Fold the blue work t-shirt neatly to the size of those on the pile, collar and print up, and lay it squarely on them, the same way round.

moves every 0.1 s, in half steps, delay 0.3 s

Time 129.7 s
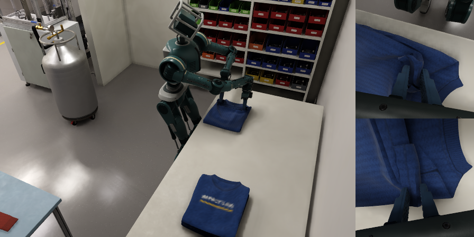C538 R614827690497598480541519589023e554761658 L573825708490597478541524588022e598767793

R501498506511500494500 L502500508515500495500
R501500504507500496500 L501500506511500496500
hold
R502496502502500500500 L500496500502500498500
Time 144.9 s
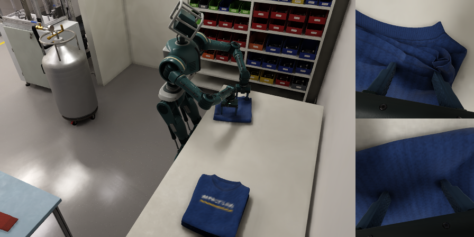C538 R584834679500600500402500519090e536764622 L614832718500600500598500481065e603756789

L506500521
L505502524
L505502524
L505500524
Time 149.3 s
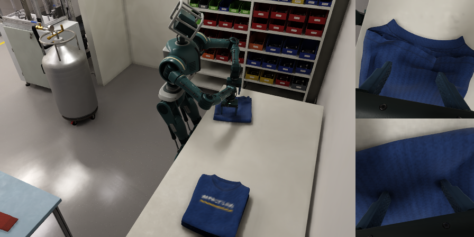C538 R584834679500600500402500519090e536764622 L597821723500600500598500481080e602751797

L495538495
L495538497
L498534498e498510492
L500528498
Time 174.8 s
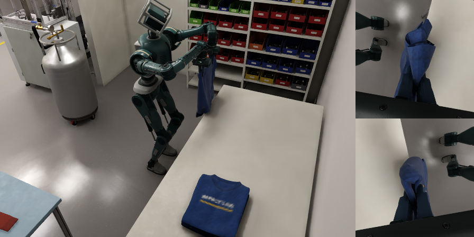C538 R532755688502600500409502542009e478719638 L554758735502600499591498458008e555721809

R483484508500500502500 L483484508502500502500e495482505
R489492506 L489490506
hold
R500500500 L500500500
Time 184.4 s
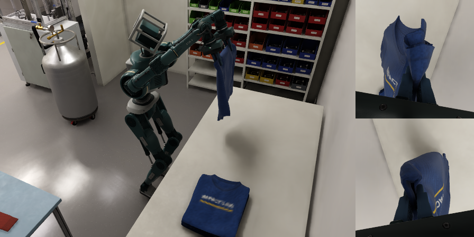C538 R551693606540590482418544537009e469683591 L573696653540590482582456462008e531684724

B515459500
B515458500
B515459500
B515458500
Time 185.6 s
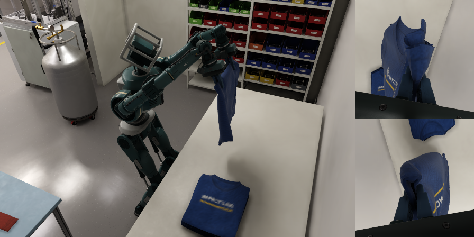C538 R546693550540590482418544537009e464683535 L568696597540590482582456462008e525684669

B514460500
B514460500
B514461500
B514462500
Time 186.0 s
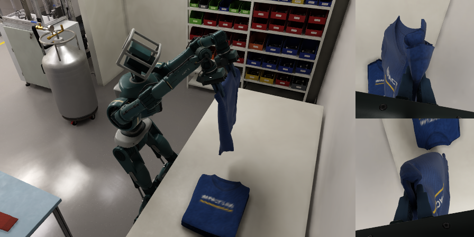C538 R545693532540590482418544537009e462683517 L566696578540590482582456462008e524684650

B513463500
B513464500
B513464500
B512465500
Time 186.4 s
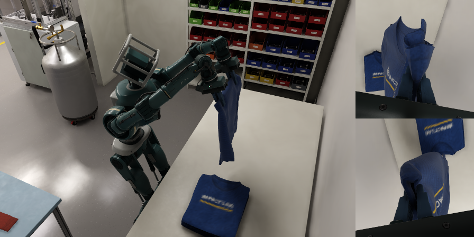C538 R543693516540590482418544537009e461683499 L564696563540590482582456462008e522684632

B512466500
B512467501
B512468501
B511470500
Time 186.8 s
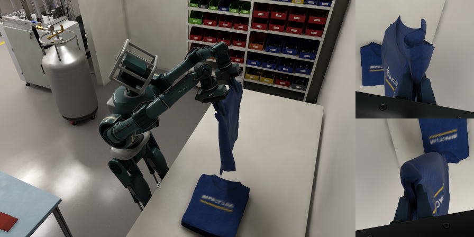C538 R541693498540590482418544537009e459683483 L563696544540590482582456462008e521684616

B510471499
B509472500
B509474500
B509475500
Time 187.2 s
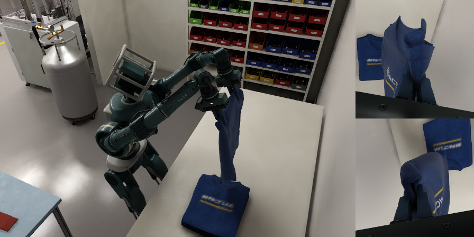C538 R540693483540590482418544537009e458683468 L562696530540590482582456463008e519684602

B509476500
B508477500
B508479500
B507481500
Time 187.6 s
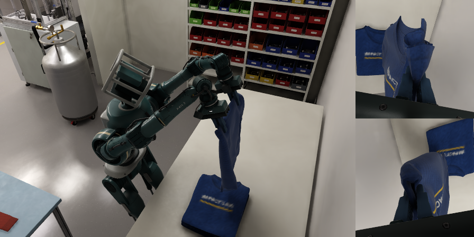C538 R539693471540590482418544537009e457683456 L560696518540590482582456462008e518684590

B506482500
B505484500
B505486500
B505487500
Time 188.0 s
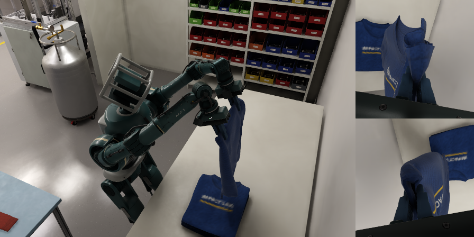C538 R538693462540590482418544537009e456683446 L559696509540590482582456462008e517684580

B504489500
B504490500
B503492500
B502494500
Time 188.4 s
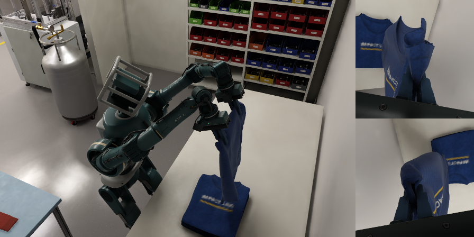C538 R537693455540590482418544537009e455683440 L559696502540590482582456462008e517684573

B501496500
hold
hold
hold
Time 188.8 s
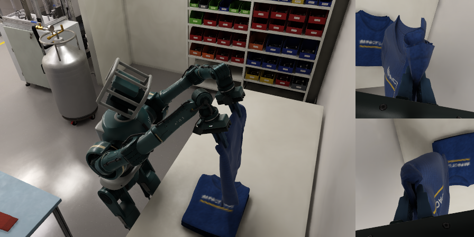C538 R537693451540590482418544537009e455683436 L559696498540590482582456462008e516684569

hold
hold
hold
hold
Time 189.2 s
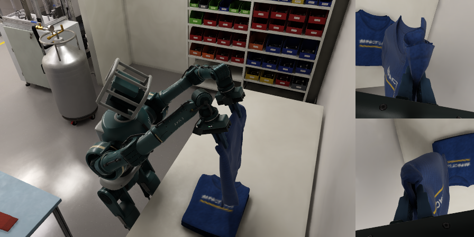C538 R537693451540590482418544537009e455683436 L558696497540590482582456462008e516684569

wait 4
R509500494 L509500494
R520500486500500498500 L518500488500500498500
R525502483 L521502483499500496500
R523504483497500496500 L521502485
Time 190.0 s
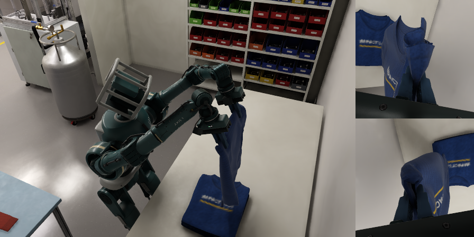C538 R537693451540590482418544537009e455683436 L558696497540590482582456462008e516684569

R520502486 L520502486497500496500
R520502486 L518504486
R520504488500500498500 L518504488
R518506488499500496500 L516506489500498498500
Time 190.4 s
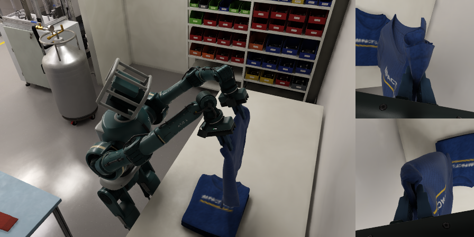C538 R541693448540590482418544537009e458684437 L562696495541589482581455463008e516685565

R514506489 L514506489
R510506490 L511506492500500498500
R509506494 L507506494
R507508496 L504508497
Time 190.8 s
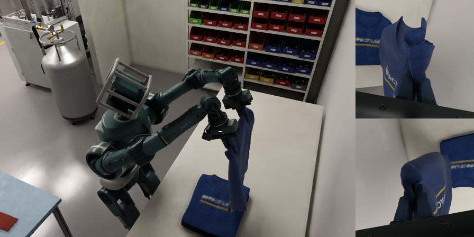C538 R546694445542589481419546537009e460685439 L566697492542589481581454463008e517686562

R502510500 L500510498
R496512501 L496512501
R493514504500500500500 L493514504
R489516504500500502500 L489516506500500502500
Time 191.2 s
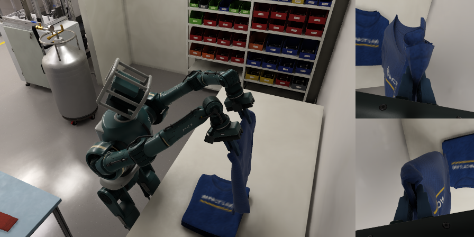C538 R548696443543588481420547536009e461686439 L568699490543588481581453463008e517687561

R485518507 L487518507
R483520508502500502500 L485520507500500502500
R481522508503500504500e486500480 L481522508501500504500e502500522
R478524511 L478524511
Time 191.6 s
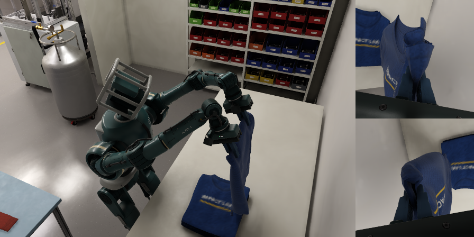C538 R547699444543588481419547536009e460687435 L567701491543588481580453463008e519688563

R472524514501500504500 L472524514501500504500
R470524514501500504500 L468524515503500505500
R468526515503500505500 L466526515503500505500
R466528515503500505500 L466528513501500504500
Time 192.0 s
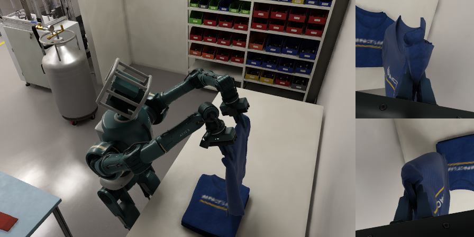C538 R542704446540590482418544537009e456688430 L563707493540590482582456463008e520689568

R466528515503500505500 L466528515501500504500
R466528515503500505500 L468528515503500505500
R468526515 L470526514503500505500
R472526512501500504500e485500487 L470526512503500505500
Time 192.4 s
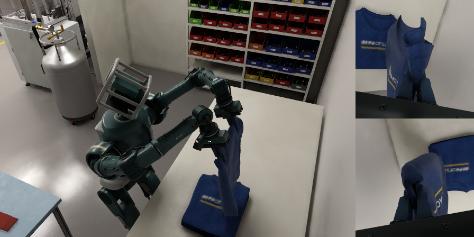C538 R536710449537591483417541538009e453689425 L556712496538591483583459463008e521690574

R474526513501500504500 L472526512
R474524513503500504500 L474526513501500504500
R476524511503500504500 L476524511501500504500
R475524509501500504500 L476524511501500504500e499500515
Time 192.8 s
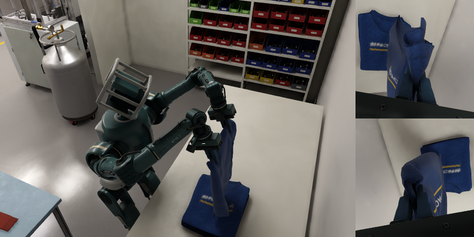C538 R529716452535592484416538538009e450690421 L549718499534593485584462462008e522692578

R478524511501500504500 L477524509503500504500
R478524511501500504500 L478522511
R480522510503500504500 L480522510501500504500
R480522510 L482522510
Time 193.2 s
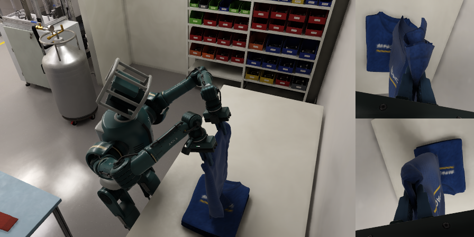C538 R524721454532593485415536539009e448692418 L544724501532594485585465462008e523693582

R481522508501500504500 L481520508500500502500
R481520508 L481518508502500502500
R483518508 L483518508
R485516507502500502500 L485518507501500504500
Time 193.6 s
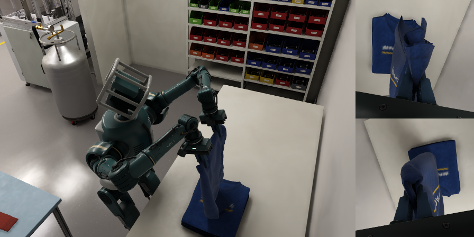C538 R520725456530594486414533539009e446693416 L540728503530594486586467461008e523695584

L491510504
hold
R500500500 L500500500
hold
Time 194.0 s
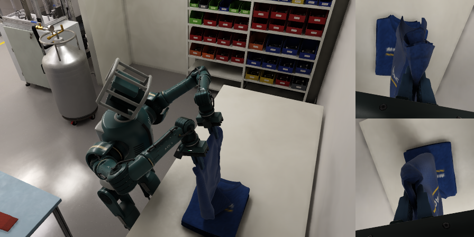C538 R516730458529595486414532539009e445695415 L536732505529595487586468461008e524696586

hold
hold
hold
hold
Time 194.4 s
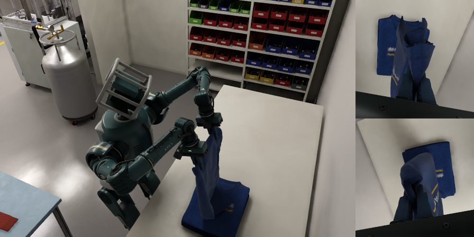C538 R515730458528595487414531540009e445695414 L536733505528595487587469461008e524696586

hold
hold
hold
hold
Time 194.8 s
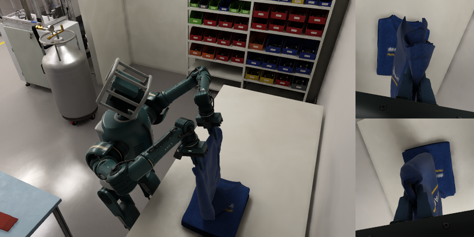C538 R515730458528595487414531540009e445695414 L536733505528595487587469461008e524696586

hold
R496508503 L496508501
R493516504e495500497 L493516504
R491522504e495500497 L491522504
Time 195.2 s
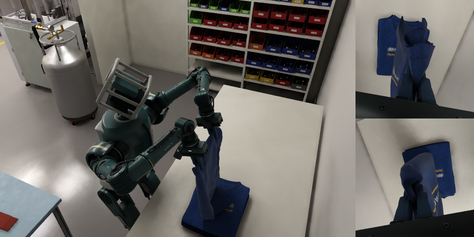C538 R515730458528595487414531540009e445695414 L536733505528595487587469461008e524696586

R489522504500500502500 L489522504500500502500
R487524507 L487524507
R485524507500500502500 L485524507
R481524508 L481524508502500502500
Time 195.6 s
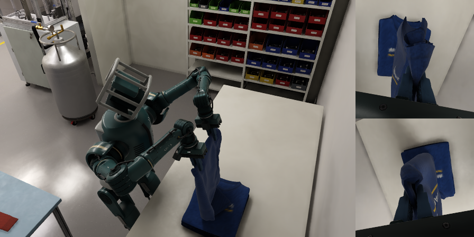C538 R514733458528595487414531540009e444695414 L535736505528595487587469461008e524697587

R479524508500500502500 L479524508
R476524511501500504500 L476524511501500504500e498502509
R472524514503500504500 L472524514501500504500
R468522515503500504500 L468522515501500504500
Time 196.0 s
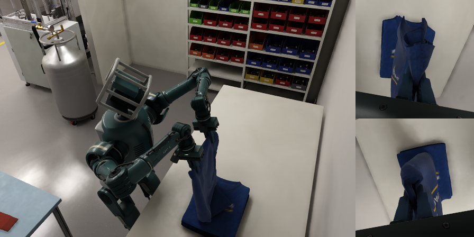C538 R511738460527595487413530540009e444696412 L531741507527595488587470461008e525699588

R466522515503500504500 L466522515503500504500
R464524516501500506500e493498495 L464522516503500505500
R465524517501498506500 L465522517503500505500
R467522517503500505500 L466522515501500506500
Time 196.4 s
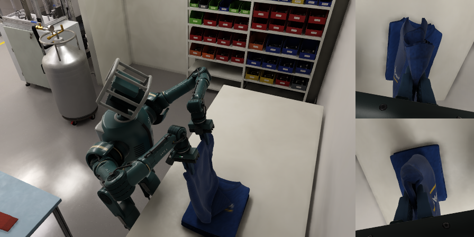C538 R505744463525596489413528540009e442698411 L526746509525596488588472461008e525699590

R468522515503500505500 L468522515501500506500
R472522512503500505500 L472522512503500505500
R474522512503500505500 L474524512503500505500
R476522511501500506500 L476522511503500505500
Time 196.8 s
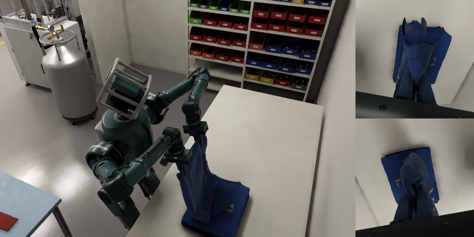C538 R498749466522597490412524540009e441698410 L518751513522597490589476460008e525700591

R478520511501500506500 L480520510503500505500
R482518510503500505500 L481520508
R483518508 L481518508501500504500
R485518507503500504500 L483516508501500506500
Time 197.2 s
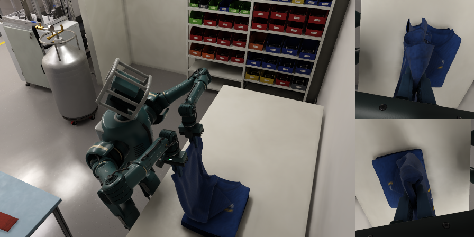C538 R492753468518598492411520540009e441700409 L513756515518598492589480460008e526702591

R485516507501500504500 L487514507e498500500
R491510504501500504500 L493510504
hold
hold
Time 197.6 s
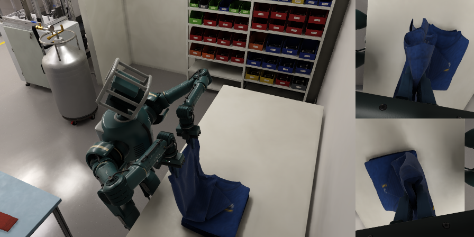C538 R489757470516598493410517541009e442701408 L509760517516598493590483460008e527703592

hold
hold
hold
L498500500
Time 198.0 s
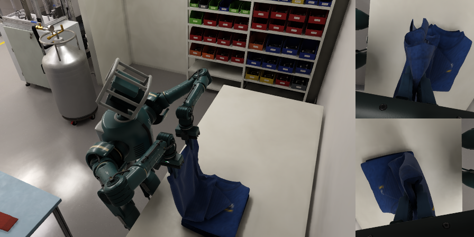C538 R487759471514599494410515541009e442702408 L508761517515599493590484460008e526703592

hold
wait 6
R507504496500500502500 L507504496503500504500
R517508492503500505500e504504501 L515508493504500507500
R522512489504500507500 L520510490504500507500
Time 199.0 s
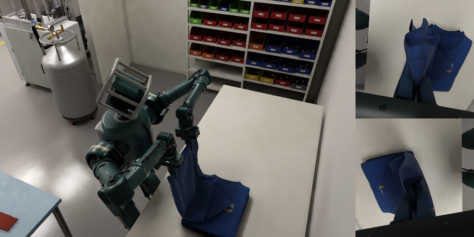C538 R487759471514599494410515541009e442702408 L507761517514599493590484460008e526703592

R522510489504500507500 L522510489504500507500
R522512489504500509500 L522510489504500507500
R524512489504500509500 L524512489504500509500
R526512488504500509500 L526512488504500509500
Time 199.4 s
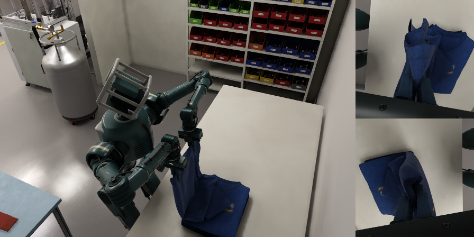C538 R491761469510599495409511541009e443703408 L511763516510599495591489459008e527705591

R528512488504500509500 L526510488504500509497
R530512486506500509500 L530510488504500509500
R532510485506500509500 L532510485504500509500
R535510483504500509500 L534510485504500509500
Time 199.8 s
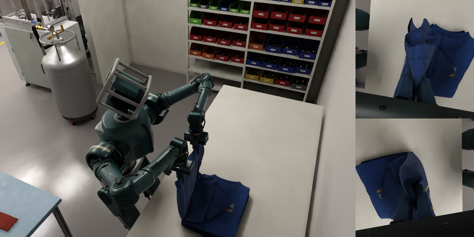C538 R496763467503600498409504541009e446706408 L516766513503600499591496459008e529708588

R535510483504500511500 L536510484504500511500e506506478
R538512484504500511500 L538510484504500511500
R537512482504500509500 L537510482504500509500
R537514482504500509500e523510514 L537512482504500509500
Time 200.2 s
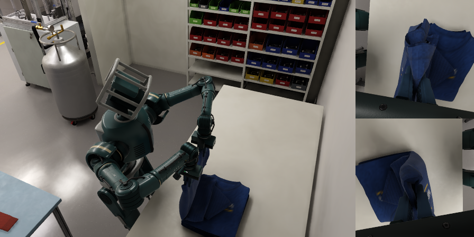C538 R502765464497600501409496541009e450709409 L522768511497600501591503459008e531711585

R537514482504500507500e524508516 L535512483504500509500
R538516484504500507500 L536516484504500507500
R538520484504500507500 L536518484504500507500
R537522482504500507500 L536522484504500507500
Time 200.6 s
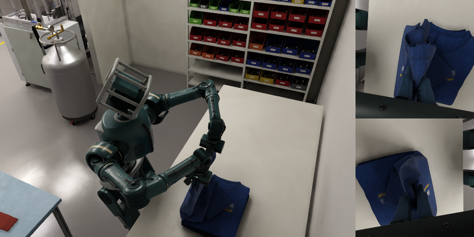C538 R511768460488599505410487541009e455712412 L531770507488599505590513459008e532713580

R535526483503500505500 L535524483503500505500
R533526483503500505500 L534526485503500504500
R534528485 L532526485503500504500
R534528485501500504500 L530526488501500504500
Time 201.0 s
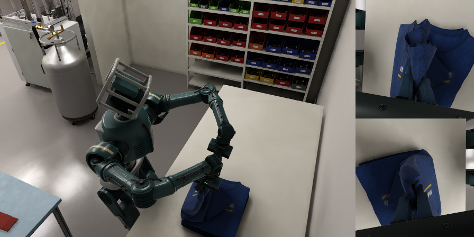C538 R518772457483598507410481540009e461716415 L538774504483598508590519460008e534717574

R532530485 L530528488
R528532486500500502500 L530530486500500502500
R528532488 L528530486e498512472
R526532487 L524530489
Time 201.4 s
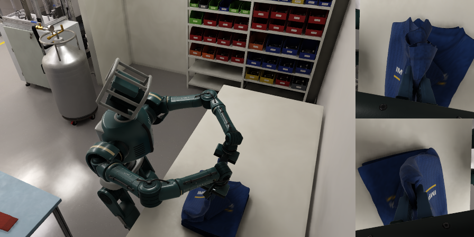C538 R527778453479597509411477540009e467721419 L545780500479597509589523460008e534721568

R524532489500500500500e519512521 L525530491500500500500
R522532489 L523530491
R522530489 L520528490
R520530490 L518528490
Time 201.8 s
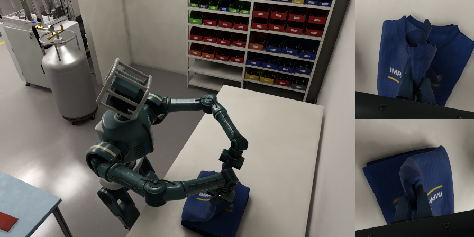C538 R532785450478597510411476540009e471725423 L551787498478597510589524460008e534725562

R521530492 L517526492
R519528492 L515526493500500498500
R515528493500500498500 L515526493
R513526493 L513526493500500498500
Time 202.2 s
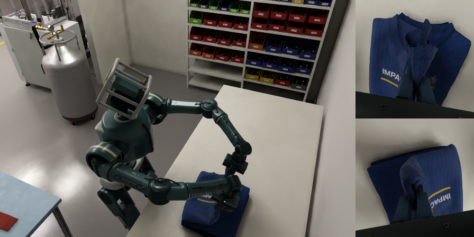C538 R537792448478597510411476540009e474729428 L555793496478597510588524460008e534729558

R513526493498500498500 L511524496500500498500
R511524496497500496500 L511522496
R509524496 L509522496498500498500
R509522494 L507522496498500498500
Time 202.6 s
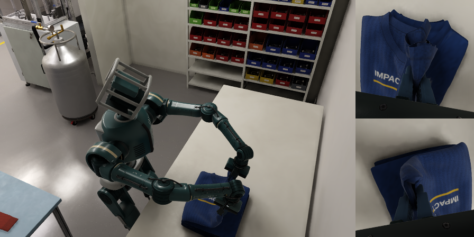C538 R540797447479597510411477540009e477733431 L558798494479597510589523460008e533733554

R507520496 L508518498
R504514499500500498500 L504512499500500498500
hold
hold
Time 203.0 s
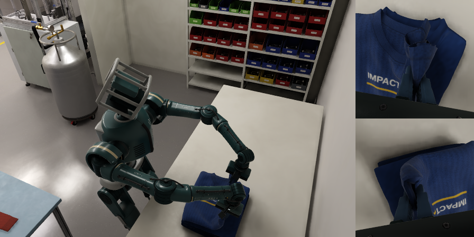C538 R542803446480598509411479540009e478737434 L560803494480598508589521460008e533736553

hold
hold
R504504499 L505504497
R505510497 L509510496
R507516496498500498500 L509514494500500498500
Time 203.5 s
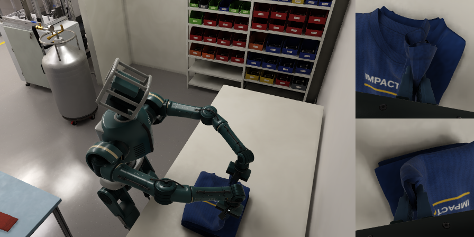C538 R543804446481598508411480540009e478738434 L560804494481598508589520459008e533736553

R509516496 L511516494
R509516496497500496500 L511516494499500496500
R509518496499500496500 L513518495497498496500
R509518494499500496500 L511518496497500495500
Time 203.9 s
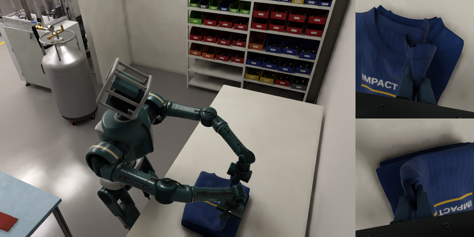C538 R544806445482598508411480540009e479739435 L562806493482598508589520459008e532738551

R509516496497500496500 L511516496
R509516496497500495500 L509514496499500496500
R509514496499500494500 L509514494497498495500
R507512496499500496500 L507512496497500495500
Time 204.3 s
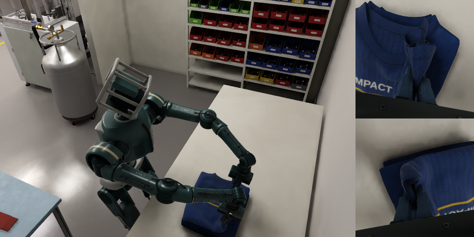C538 R546809444484599507410483540009e480741437 L565810492485599507590517460008e531740549

R506508499497500496500 L506510499499500496500
R502506500
hold
hold
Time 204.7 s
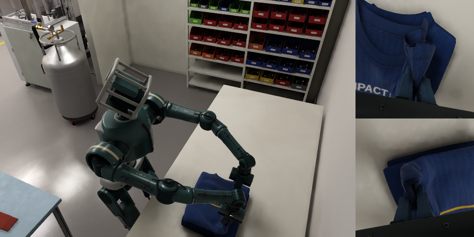C538 R548812443488599506410486541009e480743438 L566812491488599505590513459008e531742548

hold
R505500497500500498509 L504500499498500498510
R509498496499500496519 L509498496497500496519
R511498496499500496500 L511498496499500496500e497494495
R509498496497500495517 L509498494499500496518e497492495
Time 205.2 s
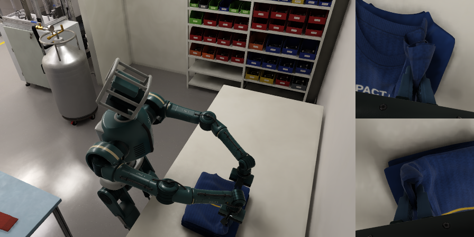C538 R548813443489599505409488541009e480743438 L567813491489599505591512459008e531742548

R509498496 L511498494497500495500
R509498494497500496510 L509500496497500495511
R511498496499500496500 L509498496
R509500494499500494511 L511498496499500496510
